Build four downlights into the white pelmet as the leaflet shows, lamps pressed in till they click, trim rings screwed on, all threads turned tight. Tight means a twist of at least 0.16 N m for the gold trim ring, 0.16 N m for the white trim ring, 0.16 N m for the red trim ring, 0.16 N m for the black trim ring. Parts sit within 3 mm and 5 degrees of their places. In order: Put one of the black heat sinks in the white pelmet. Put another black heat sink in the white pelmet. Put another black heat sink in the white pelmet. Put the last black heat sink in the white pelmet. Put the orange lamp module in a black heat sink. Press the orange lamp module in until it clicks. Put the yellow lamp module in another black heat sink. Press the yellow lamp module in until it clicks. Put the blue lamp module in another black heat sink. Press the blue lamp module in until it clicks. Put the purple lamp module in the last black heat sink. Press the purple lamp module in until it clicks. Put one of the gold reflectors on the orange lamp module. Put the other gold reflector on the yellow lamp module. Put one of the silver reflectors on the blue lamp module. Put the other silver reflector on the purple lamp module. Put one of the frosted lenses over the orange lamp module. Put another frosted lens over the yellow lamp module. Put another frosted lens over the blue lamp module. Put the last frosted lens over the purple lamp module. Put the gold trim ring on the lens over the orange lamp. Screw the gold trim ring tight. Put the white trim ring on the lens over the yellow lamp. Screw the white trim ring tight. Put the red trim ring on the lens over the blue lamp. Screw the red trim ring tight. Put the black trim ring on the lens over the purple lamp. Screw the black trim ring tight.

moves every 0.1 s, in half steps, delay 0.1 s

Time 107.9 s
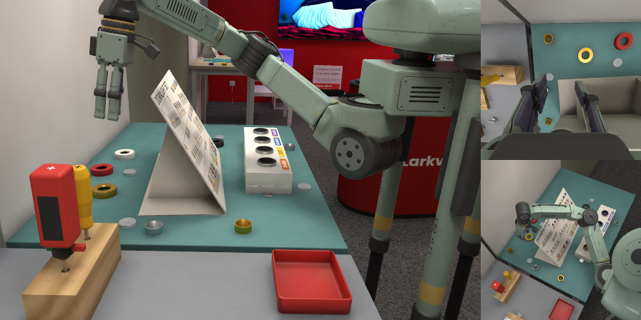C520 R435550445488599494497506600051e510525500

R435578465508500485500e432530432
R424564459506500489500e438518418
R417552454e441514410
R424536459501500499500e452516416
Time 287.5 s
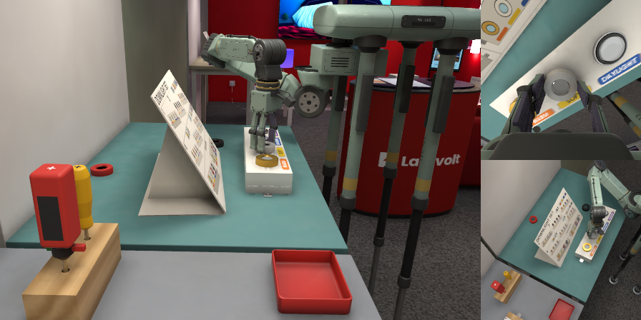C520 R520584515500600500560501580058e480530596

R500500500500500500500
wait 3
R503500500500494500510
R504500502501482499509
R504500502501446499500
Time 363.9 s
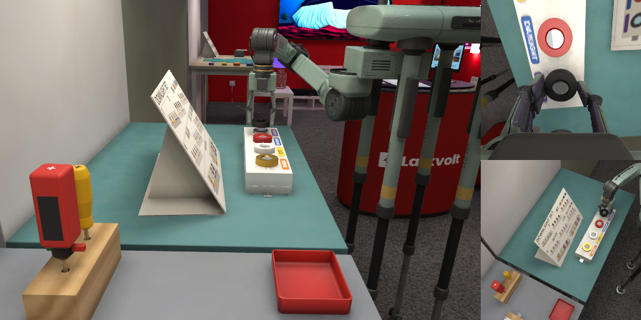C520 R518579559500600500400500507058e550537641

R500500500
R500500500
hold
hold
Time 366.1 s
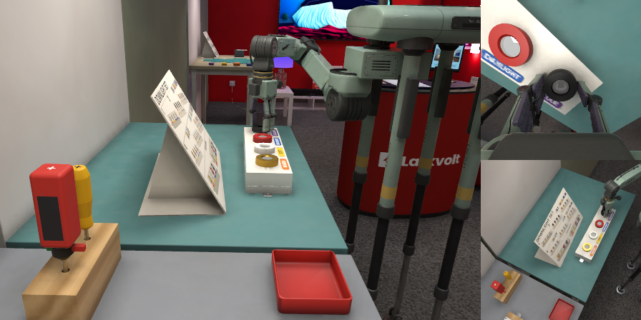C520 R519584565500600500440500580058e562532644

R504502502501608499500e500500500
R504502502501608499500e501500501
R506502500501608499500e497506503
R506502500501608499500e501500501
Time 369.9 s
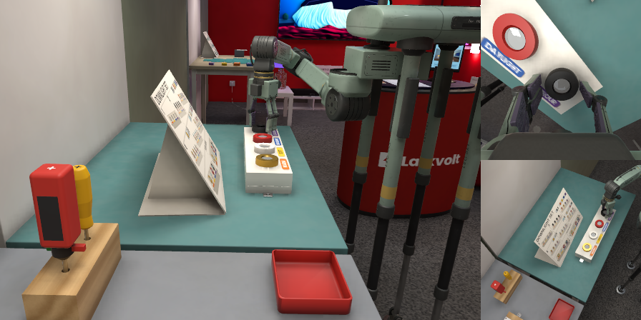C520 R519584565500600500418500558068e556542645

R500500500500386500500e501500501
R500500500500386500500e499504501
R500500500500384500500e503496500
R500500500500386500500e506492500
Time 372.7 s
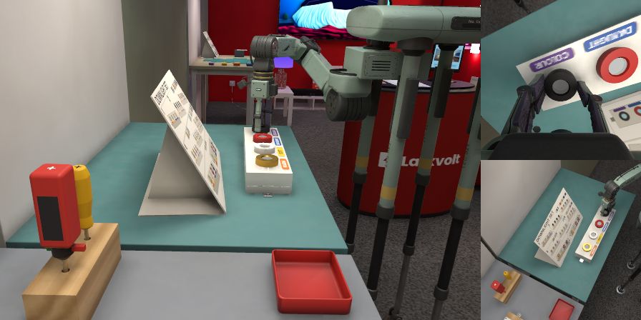C520 R519585565500600500457500410058e562532644

R501500499500618500500e501498501
R503500500500616500500e503496500
R503500500500616500500e501500501
R503500500500618500500e499506501
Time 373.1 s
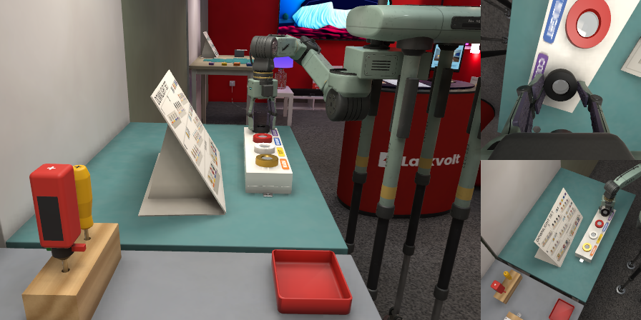C520 R519585565500600500404500471058e562532644

R503500500500618500500e501500499
R503500500500616500500e504496499
R503500500500616500500e501498499
R503500500500616500500e499502499
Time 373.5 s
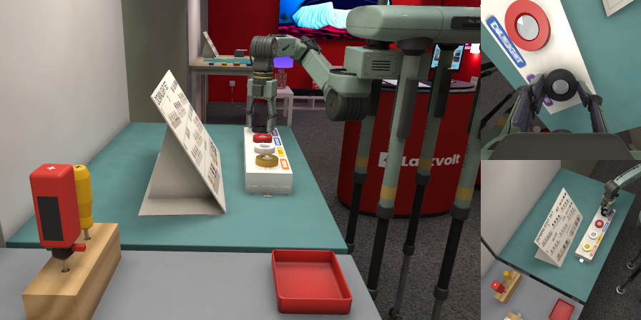C520 R519585565500600500414500552058e562531644

R503500500501618499500e500498500
R504500499501618499500e501496499
R504500499501616499500e499498499
R504500499500616500500e497504500
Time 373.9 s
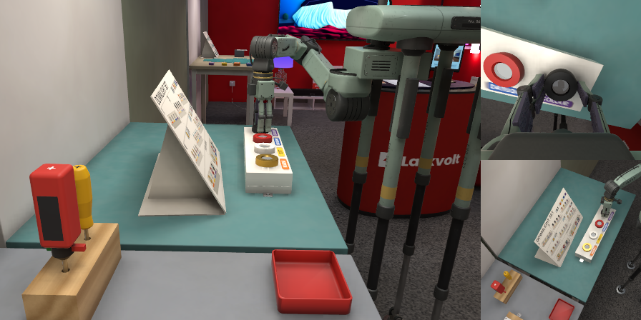C520 R519585565500600500481500598058e563531644

R504500499500616500500e500496497
R503500497501616499500e499494499
R503500497501616499500e497498500
R503500497501614499500e494502500
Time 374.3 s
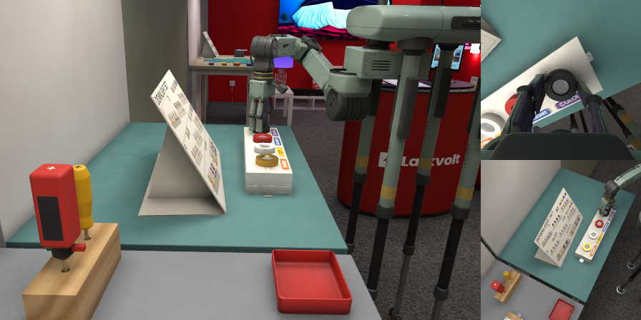C520 R519585565500600500560500580058e563531644

R503500497501616499500e503488497
R503500497500608500500e502492496
R503500497499572499500e499500499
hold
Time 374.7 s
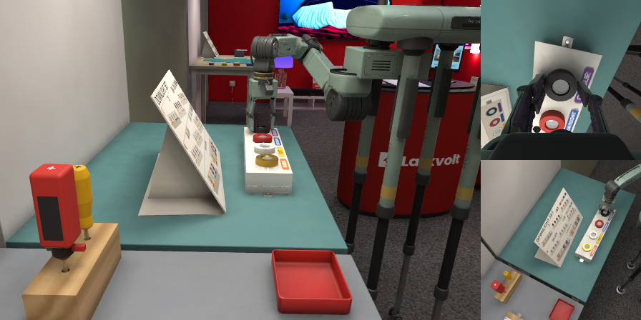C520 R519585565499600500599500514058e563530644

hold
hold
R500500500500500500500
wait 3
R501500499500494500510
R503500497499480499509
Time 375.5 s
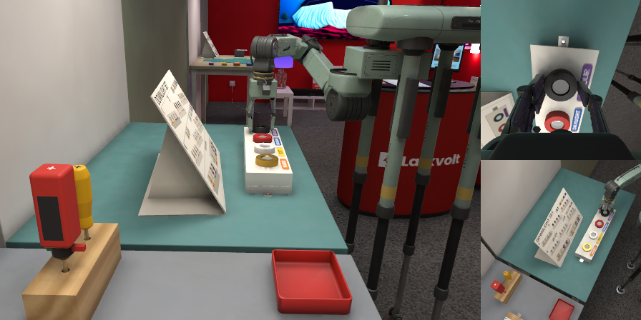C520 R519585565500600500600500509058e563531644

R501500499499444499500
R499500499500410500500
R499500499500392500500e462556506
R500502500500386500500e479530501
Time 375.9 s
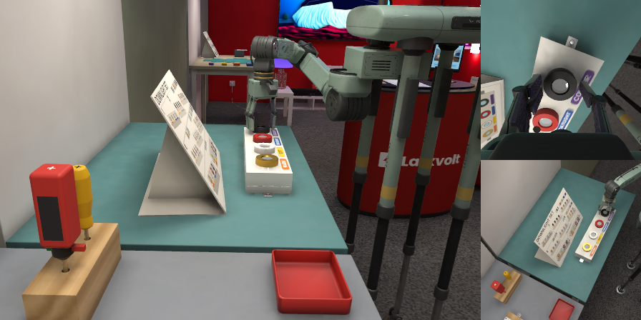C520 R519585565500600500590500544067e559538645

R500500500500386500500e492510500
R500500500500386500500e496502498
R500500500500388500500e499500499
R500500500500388500500e501494499
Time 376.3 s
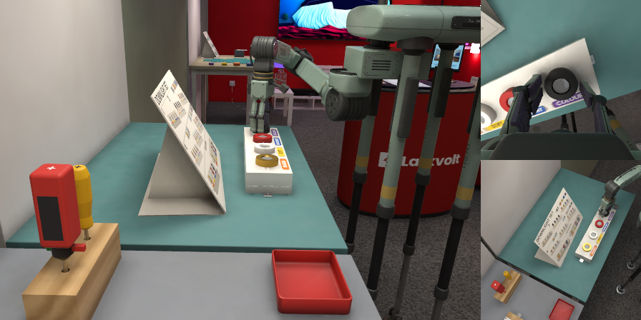C520 R519585565500600500529500596067e556542645

R500500500500386500500e504490499
R500500500500388500500e497504500
R500500500500388500500e497504500
R500500500500388500500e500498500
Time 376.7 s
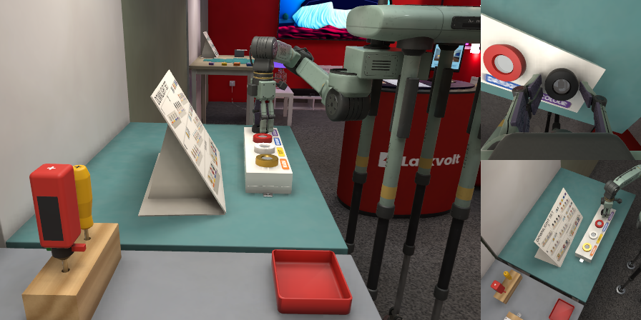C520 R519585565500600500451500587067e556542645

R500500500500386500500e501498501
R500500500500386500500e499502501
R500500500500386500500e503496500
R500500500500388500500e499502501
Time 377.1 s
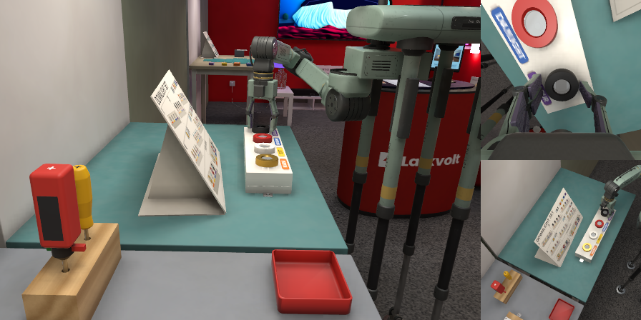C520 R519585565500600500403500524067e556542645

R500500500500388500500e499504501
R500500500499388501500e503500500
R500500500500388500500e506492500
R500500500500386500500e503496500
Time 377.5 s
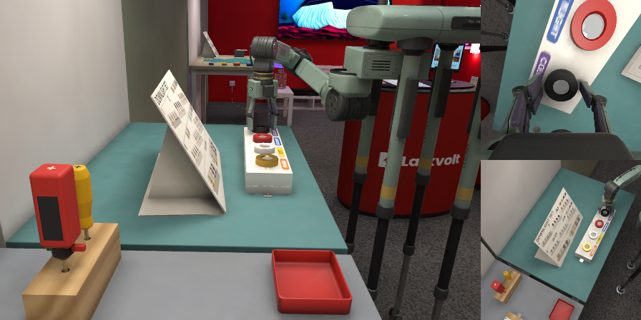C520 R519585565500600500415500447067e556542645

R500500500500386500500e500502500
R500500500499386499500e499506501
R500500500500388500500e497504500
R500500500500388500500e499502501
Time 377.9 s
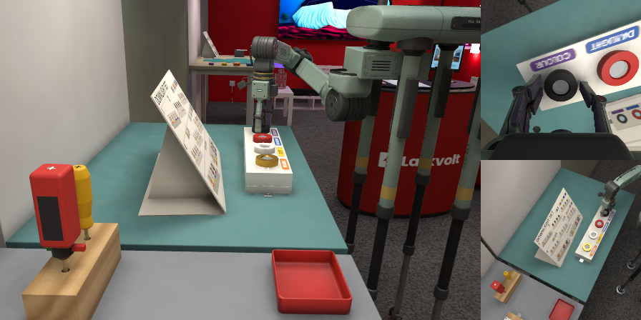C520 R519585565500600500480500402067e556542645

R500500500500386500500e503494500
R500500500500392500486e494508500
R500500500500420500500
R500500500500452500500
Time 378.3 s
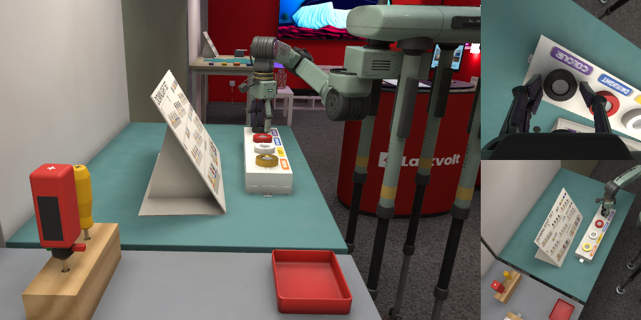C520 R519585565500600500556500417066e556542645

R500500500500478500500
hold
hold
R501500499499548499492e521466499
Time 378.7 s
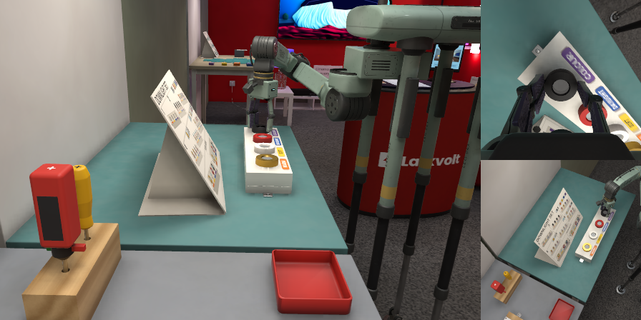C520 R519585565500600500573500432059e553547645

R501502499500594500500
R501502499500616500500e543430493
R501502499500618500500e544428489
R501502499500616500500e527456491
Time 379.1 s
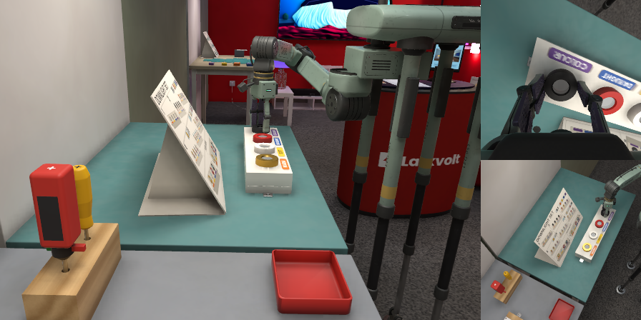C520 R519585565500600500530500404058e559537645

R501502499500614500500e504494499
R501502499500616500500e493508501
R501502499500618500500e497502500
R501502499500616500500e500498500
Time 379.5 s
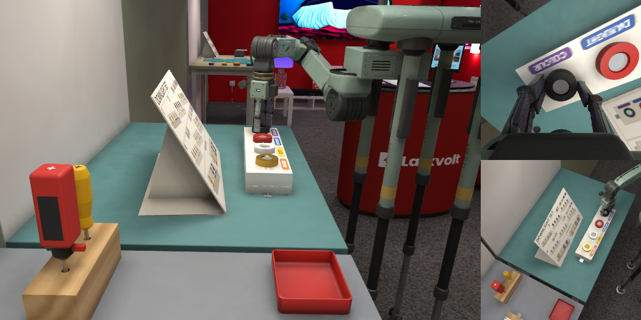C520 R519585565500600500449500414058e562532644

R500502500500616500500e499504501
R501502499500616500500e497506503
R503502500500618500500e501502501
R503502500500614500500e503498500
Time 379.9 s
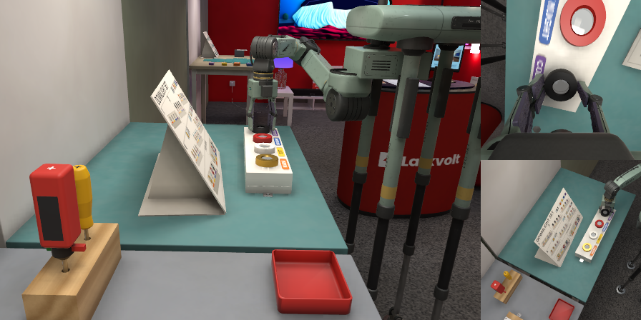C520 R519585565500600500402500480058e562532644

R503502500500614500500e501502501
R503502500500616500500e500506503
R503502500500616500500e501502501
R503502500500618500500e503498500
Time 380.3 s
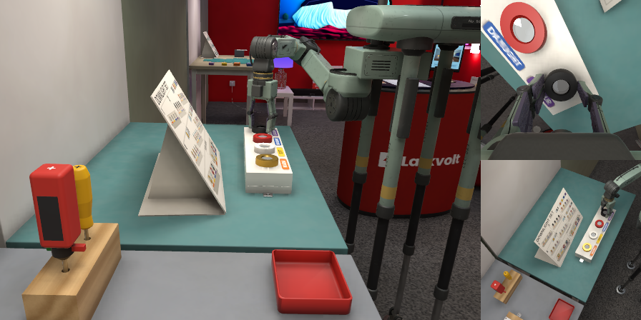C520 R519585565500600500418500558058e562532644

R503502500500618500500e501502501
R503502500500616500500e499506501
R504502499500618500500e500502500
R504502499500614500500e501498499
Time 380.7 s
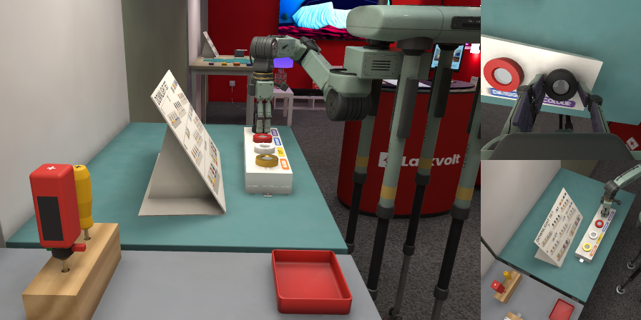C520 R519585565500600500489500599058e562532644

R504502499500616500500e499502499
R504502499501614499500e496504501
R504502499500614497500e497500500
R503502497499616499500e501496499
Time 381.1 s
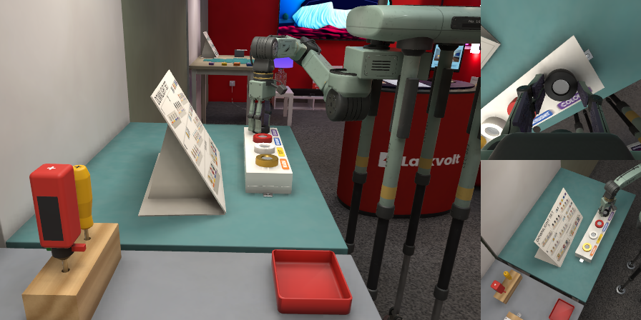C520 R519585565499600500566500575058e562532644

R503502497500608500500
R503500497500570500500
hold
R503500497499504499500
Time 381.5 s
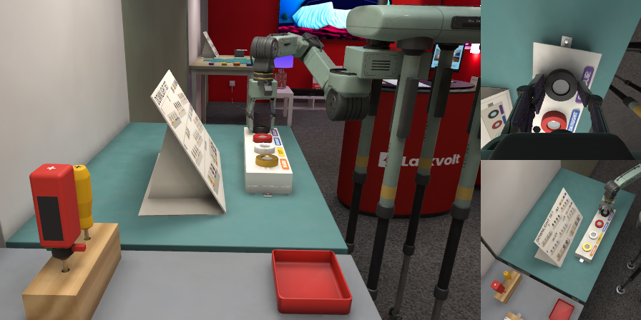C520 R519585565499600500599500515058e565528643

hold
R500500500500500500500
hold
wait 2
R501500499500494500510
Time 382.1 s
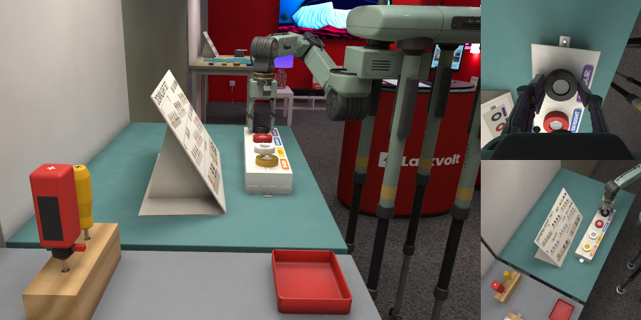C520 R519585565500600500599500513058e565528643

R503500497499482499509
R503500497499444499500
R500500500500408500500
R499502501500390500500
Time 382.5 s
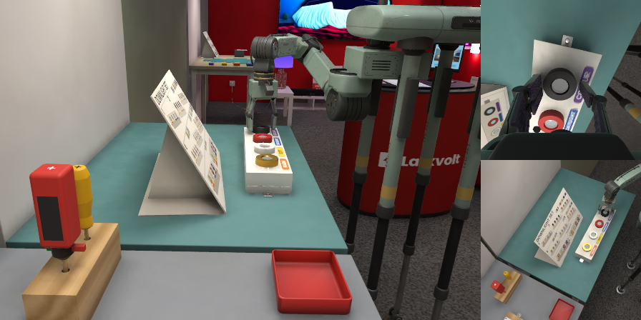C520 R519585565500600500595500530067e563531644

R500502500500384500500e463558504
R499500499500384500500e480526499
R500500500501384499500e496498498
R500500500500384500500e503490497
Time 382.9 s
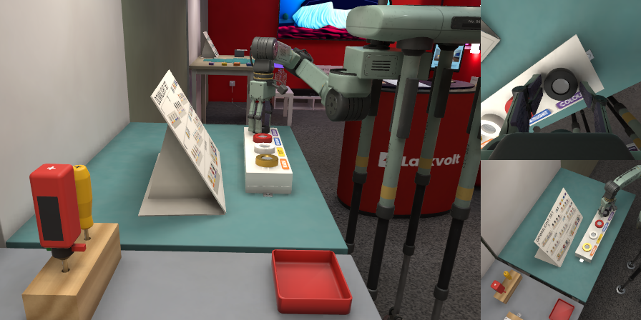C520 R519585565500600500545500589067e556543646

R500500500500384500500e501494499
R500500500500386500500e500498500
R500500500500384500500e501496499
R500500500500384500500e497504500
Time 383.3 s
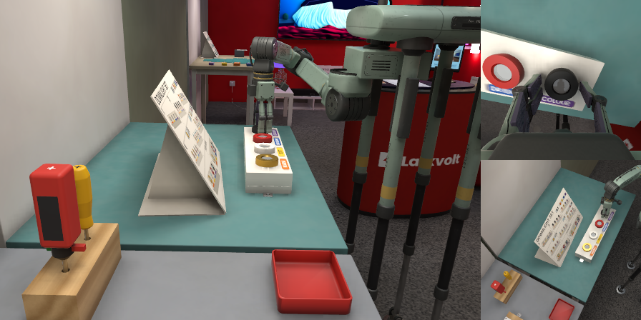C520 R519585565500600500464500593067e556542645

R500500500500384500500e496506501
R500500500500384500500e500498500
R500500500500386500500e503494500
R500500500500386500500e501500501
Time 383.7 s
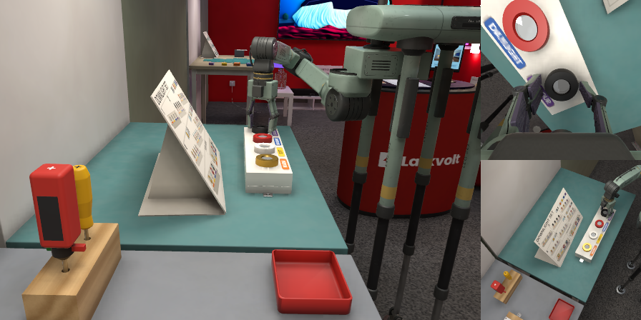C520 R519585565500600500407500536067e556542645

R500500500500390500485e501500501
R500500500500418500500e499504501
R500500500500454500500
R500500500500480500500
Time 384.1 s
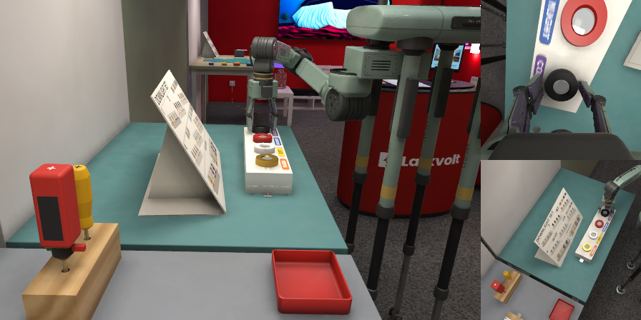C520 R519585565500600500406500465063e556542645

hold
hold
R503502500500500500492
hold
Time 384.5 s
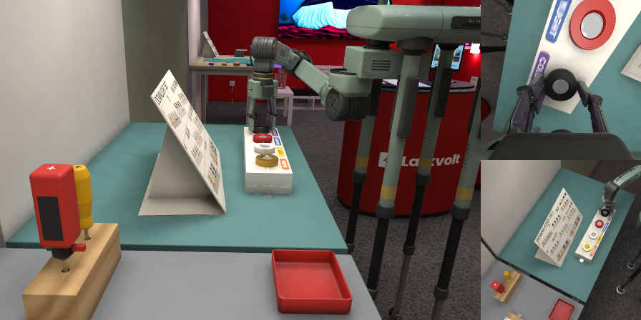C520 R519585565500600500410500457058e555543645

hold
R503502500500544500500e517472498
R503502500500590500500
R503502500500612500500e543432490
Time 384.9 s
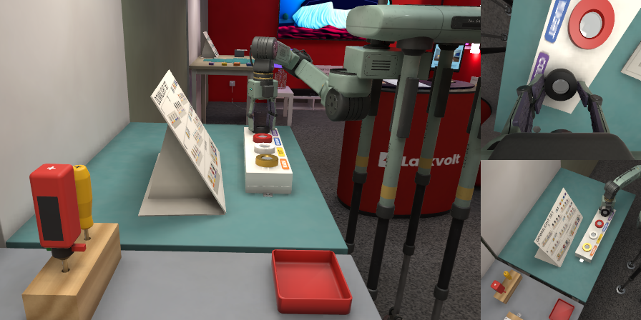C520 R519585565500600500406500466058e556542645

R503502500500614500500e533450491
R503502500500616500500e517474495
R503502500500614500500e504494499
R503502500500614500500e499504501
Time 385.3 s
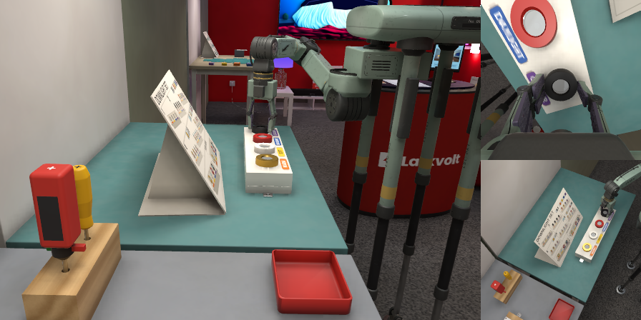C520 R519585565500600500409500542058e562532644

R503502500500614500500e497506500
R504502499500614500500e504494499
R504502499500614500500e504494499
R504502499500614500500e501498499
